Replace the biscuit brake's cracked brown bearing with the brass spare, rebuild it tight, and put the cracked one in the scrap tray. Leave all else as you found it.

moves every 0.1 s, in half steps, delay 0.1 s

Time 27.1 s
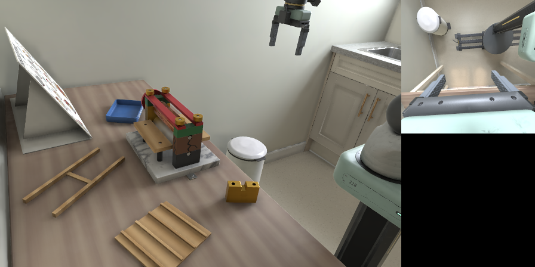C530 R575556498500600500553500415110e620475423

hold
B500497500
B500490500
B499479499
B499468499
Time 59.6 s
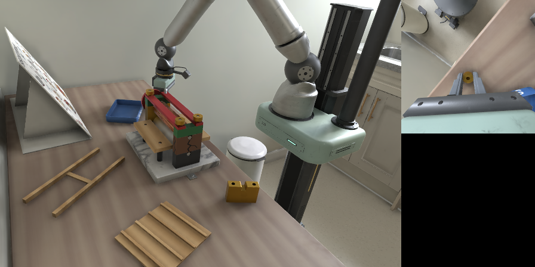C530 R473625511500600500477500403025e529496497

hold
R500492500
R500478500
R500456498
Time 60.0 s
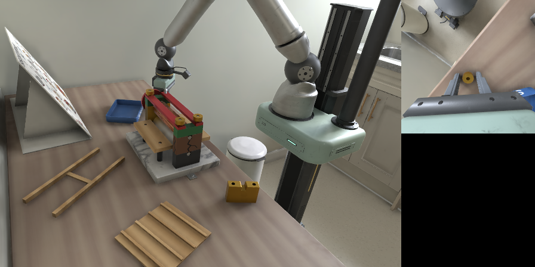C530 R473625511500600500477500403038e529496497

R499432494500504500500
R498414486500514500500
R499408474500526500500
R497410458500540500500
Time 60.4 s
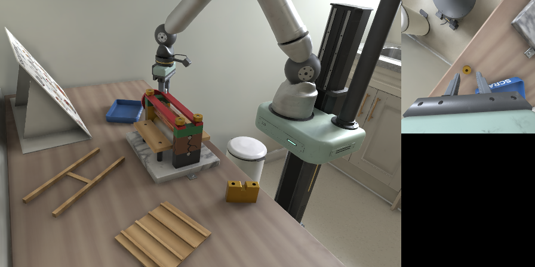C530 R472611509499600500472500404038e537490495

R495416446500554498500
R494426434498566498500
R495436426498576500500
R494444420500580500500
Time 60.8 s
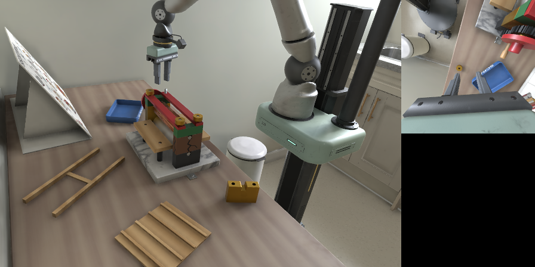C530 R471592498500600500437500422038e547484487

R493454416500582500500
R493464416500584500500
R493470416500586500500
R491476416498586500500
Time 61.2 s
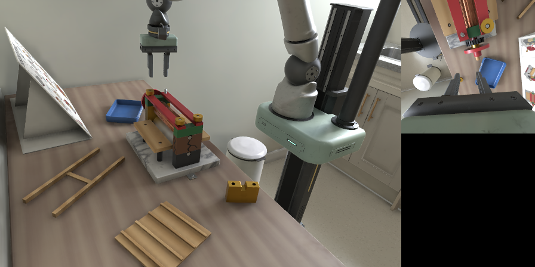C530 R470581479499600500403500474038e552482479

R493482416498584500500
R494490422500578498500
R493498430500570500500
R495508448500552500500
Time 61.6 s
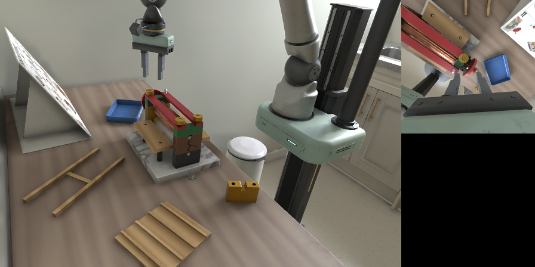C530 R469577461500600500407500536038e552484470

R498518470498530500500
R498532488500514500500
R500540498
R500536500e488506502
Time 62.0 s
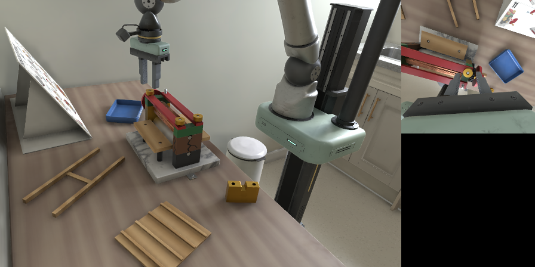C530 R468581454500600500420500560038e550486465

R500524502
R500512502
R500504498
R500502500500500500462
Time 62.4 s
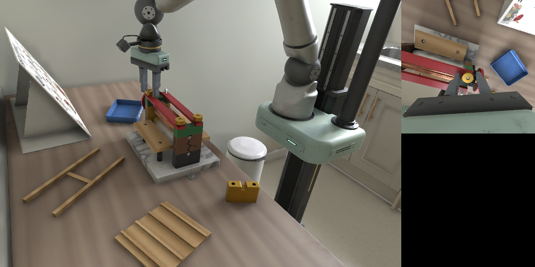C530 R468587454500600500420500560038e548487465

R500500500
hold
hold
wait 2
R500500500500454500500
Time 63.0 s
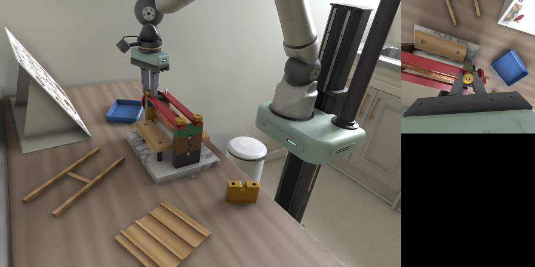C530 R468587454500600500420500560023e548487465

R500500500500408500500
R500500500498390500500
R500500500500388500500
R500500500500390500500
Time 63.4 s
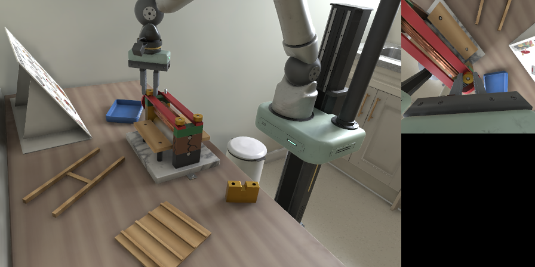C530 R468587454500600500400500498023e547487469

R500500500500392500500
R500500500500392500500
R500500500500390500500
R500500500500390500500
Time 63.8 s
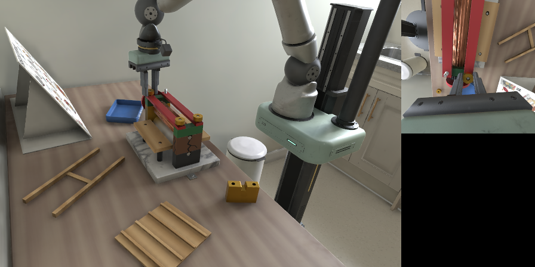C530 R468587454500600500434500425023e546486473

R500500500500390500500
R500500500500390500500
R500500500500390500500
R500500500500392500500
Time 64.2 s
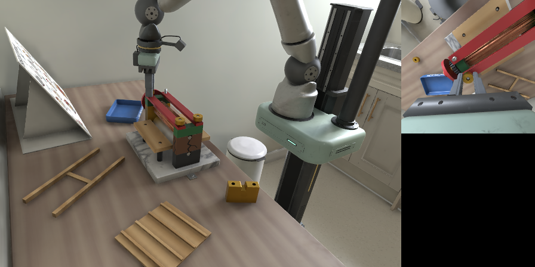C530 R468587454500600500512500401023e545486478

R500500500500392500500
R500500500500390500500
R500500500500390500500
R500500500500390500500
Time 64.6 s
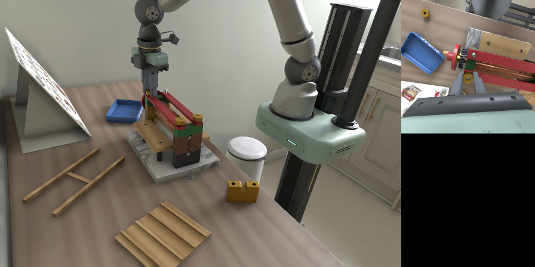C530 R468587454500600500582500443023e543487482

R500500500500392500500
R500500500500392500500e492504529
R500500500500390500500
R500500500500390500500
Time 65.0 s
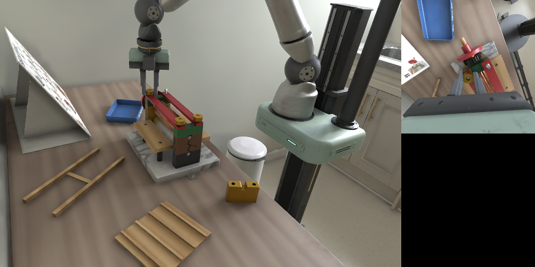C530 R468587453500600500598500522023e541487488

R500500500500390502500
R500500500500392500500
R500500500500396500500
R500500500500424500500
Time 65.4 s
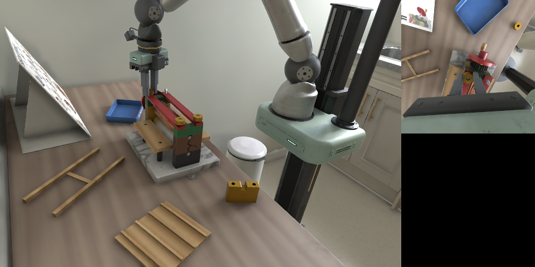C530 R468587454500600500550500587023e539489493

R500500500500458500513
R500500500500482500500
hold
hold
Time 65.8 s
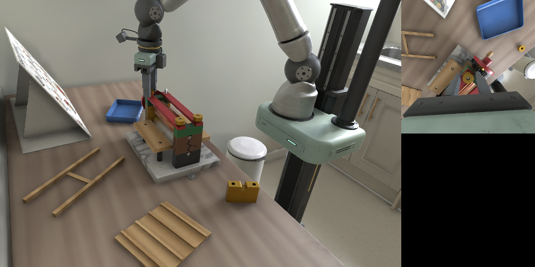C530 R468587453500600500522500598036e538489496

R500500502500508500500
R500500500500546500500
R500500500500588500500
R500500498500606500500
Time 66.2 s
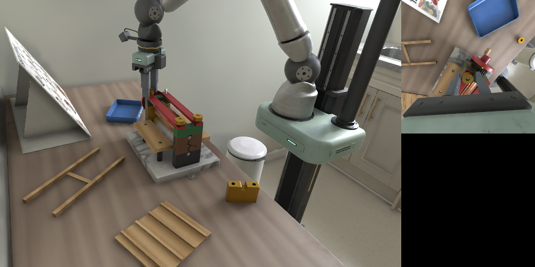C530 R468587454500600500545500589036e538489495

R500500500500608500500
R500500500500608500500
R500498500500610500500
R500498500500610500500
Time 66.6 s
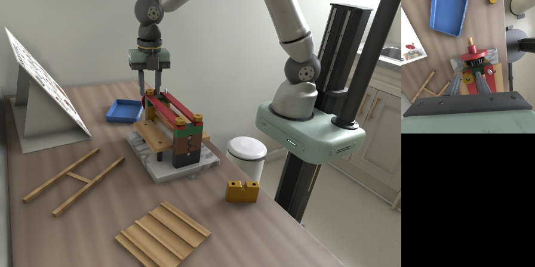C530 R468587454500600500596500527036e541488489

R500500500500610500500
R500502500500608500500
R500500500500608500500
R500500500500608500500
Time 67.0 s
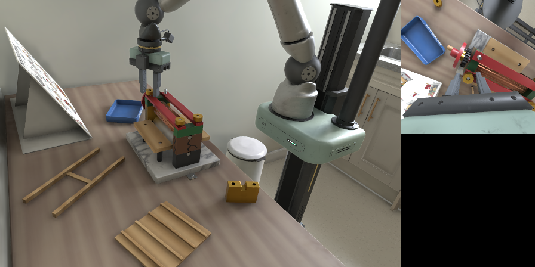C530 R468587454500600500584500446036e543487484

R500500500500610500500
R500500500500610500500
R500500500500608500500
R500500500500608500500
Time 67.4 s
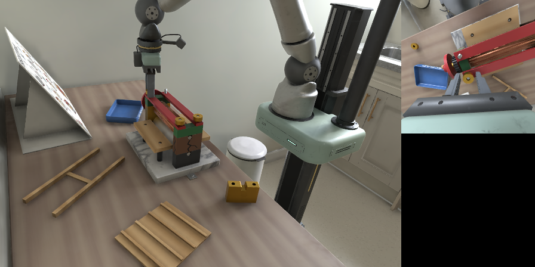C530 R468587454500600500517500401036e544486479

R500500500500608500500e502500486
R500500500500610500500
R500500500500610500500
R500500498498608500500
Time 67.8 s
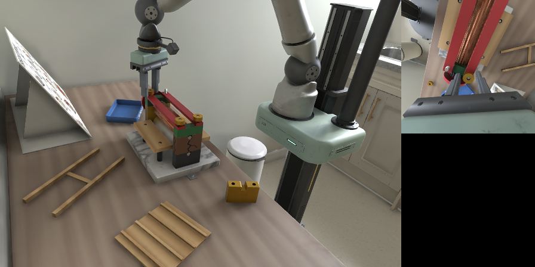C530 R468587454500600500438500421036e545486475

R500500500500608500500
R500500500500610500500
R500500498500610500500
R500500502500608500500
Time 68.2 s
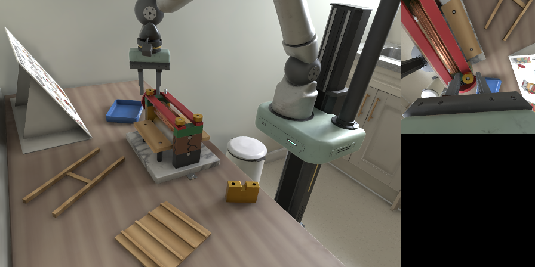C530 R468587453500600500400500493036e547487470

R500500500500608500500
R500500500500610500500
R500500500500604500500
R500500500500572500500
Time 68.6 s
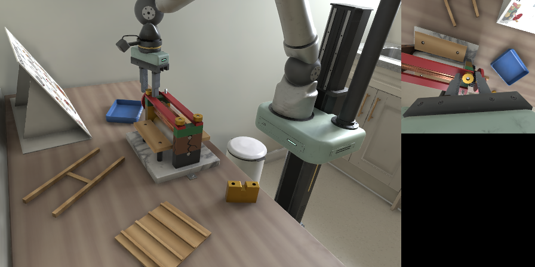C530 R468587454500600500428500569036e548487465

R500500500500538500500
R500500500500516500500
hold
hold
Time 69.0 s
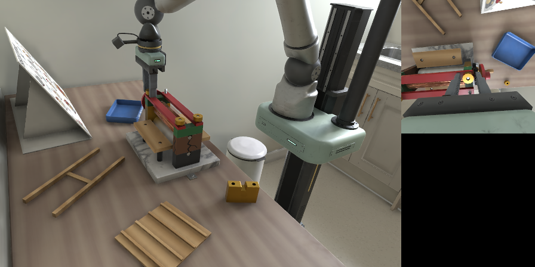C530 R468587454500600500449500586036e549488462

R500500500500498500464
hold
hold
hold
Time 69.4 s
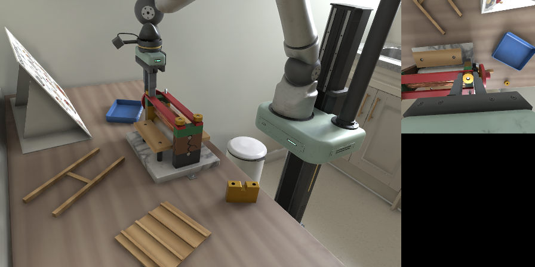C530 R468587454500600500448500586023e549488462

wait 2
R500500500500454500500
R500500500500408500500
R500500500500392500500
R500500500500392500500
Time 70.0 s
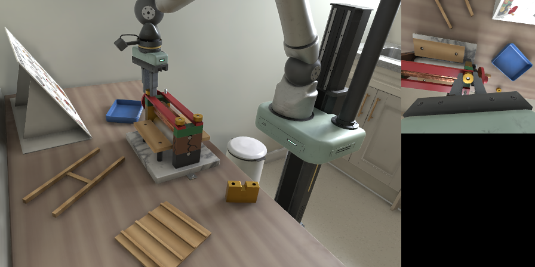C530 R468587454500600500422500563023e548487464

R500500500500390500500
R500500500500390500500
R500500500500392500500
R500500500500390500500
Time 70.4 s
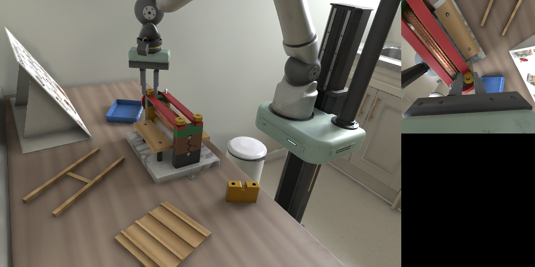C530 R468587454500600500401500485023e547487469

R500500500500390500500
R500500500500390500500
R500500500500392500500
R500500500500392500500e492500529
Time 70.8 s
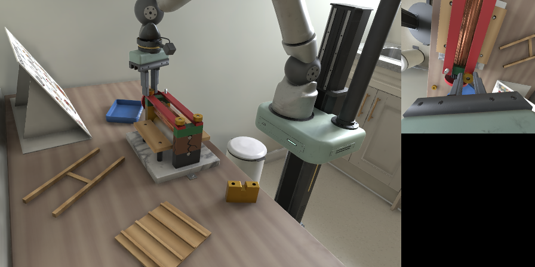C530 R468586454500600500445500416023e546486474

R500500500500390500500
R500500500500390500500
R500500500500392500500
R500500500500392500500
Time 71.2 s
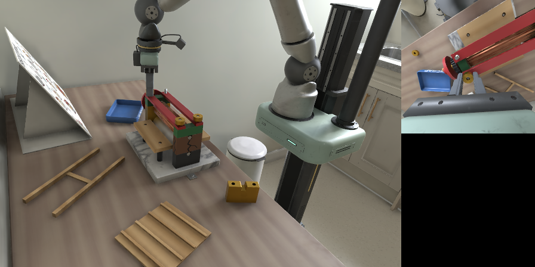C530 R468586454500600500525500403023e544486480

R500500500500390500500
R500500500500390500500
R500500500500392500500
R500500500500390500500
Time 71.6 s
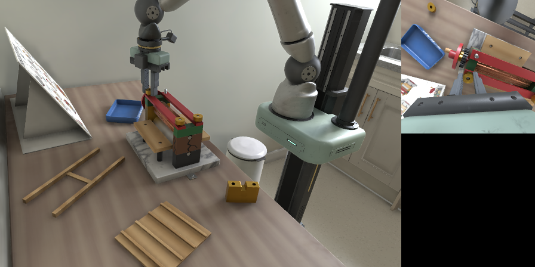C530 R468586454500600500589500453023e543487484

R500500500500390500500
R500500500500392500500
R500500500500390500500
R500500500500390500500
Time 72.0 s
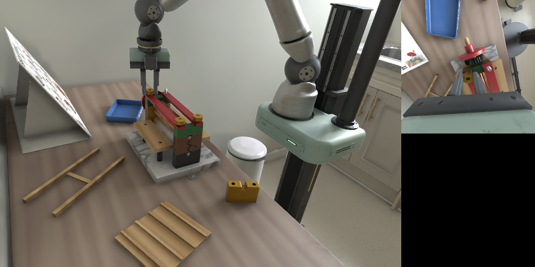C530 R468586454500600500594500534023e541487489

R500500500500392500500
R500500500500398500500
R500500500500428500500
R500500500500462500513
